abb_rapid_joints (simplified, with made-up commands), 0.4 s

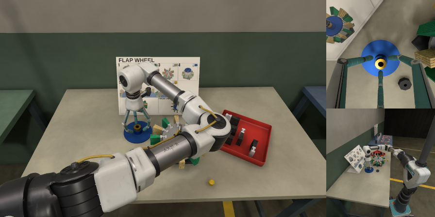R joints 54 80 -45 107 -95 97 30, 436 -409 35, 0 0 -100, -99 11 0, 53, tips 0 -33 200, 29 17 200, -29 16 199. Torso joints 292. Base. Camera -178 -308 752, 67 -26 -69, -35 -94 1
MoveAbsJ [54.1,80.5,-44.6,107.3,-94.7,96.8,30.3], v10, fine, tool0;
g_MoveTo 53.4;
Set_thumb [0.0,-33.3,199.7];
Set_index [28.5,16.5,199.7];
Set_middle [-28.7,16.5,199.3];
Set_torso [291.9];
Set_base [0.0,0.0,0.0];

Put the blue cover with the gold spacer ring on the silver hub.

MoveAbsJ [52.7,80.7,-45.3,107.3,-95.4,94.7,30.2], v40, fine, tool0;
g_MoveTo 53.8;
Set_thumb [0.0,-33.5,199.4];
Set_index [28.3,16.5,199.7];
Set_middle [-28.6,16.2,200.1];
Set_base [-0.1,0.1,0.0];
